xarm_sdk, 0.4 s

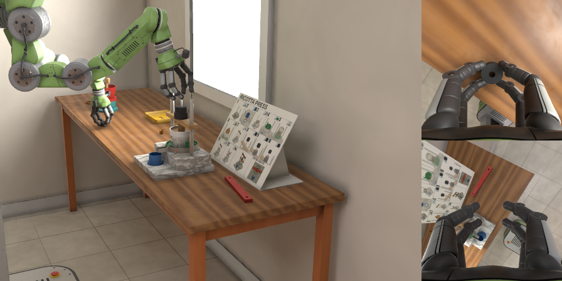R 517 -421 1132, 30 -16 -94, -86 -47 -20, 40, tips 18 -28 147, 18 28 147, -18 28 146, -18 -27 146. L 518 557 787, 13 11 -98, 63 -77 0, 20, tips 19 18 147, 18 -18 146, -18 -15 146, -18 16 146. Base. Camera -228 -2110 1540, 43 85 -30, 89 -45 0
right.set_servo_cartesian([516.6, -420.9, 1132.1, -168.1, -16.1, -64.5])
right.set_gripper_position(270)
right.move_thumb(18.1, -28.0, 146.9)
right.move_index(18.4, 28.0, 146.6)
right.move_middle(-18.4, 27.9, 146.4)
right.move_ring(-18.4, -27.4, 146.5)
left.set_servo_cartesian([517.7, 556.8, 787.1, -179.9, -10.0, 39.3])
left.set_gripper_position(136)
left.move_thumb(19.5, 17.9, 146.5)
left.move_index(18.4, -18.3, 146.2)
left.move_middle(-18.4, -15.2, 145.7)
left.move_ring(-18.4, 15.6, 145.5)
base.move(0.0, 0.0, 0.0)

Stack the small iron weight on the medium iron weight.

right.set_servo_cartesian([516.1, -421.0, 1132.3, -168.0, -16.1, -64.5])
right.set_gripper_position(273)
right.move_thumb(18.1, -28.2, 146.9)
right.move_index(18.4, 28.4, 146.2)
right.move_middle(-18.4, 28.2, 146.5)
right.move_ring(-18.4, -27.8, 146.6)
left.set_servo_cartesian([518.7, 526.8, 829.1, -179.6, -9.6, 36.4])
left.set_gripper_position(36)
left.move_thumb(18.5, 3.6, 140.8)
left.move_index(18.4, 1.3, 137.8)
left.move_middle(-18.4, 1.9, 138.3)
left.move_ring(-18.4, -1.0, 138.2)
base.move(0.2, 0.0, 0.0)
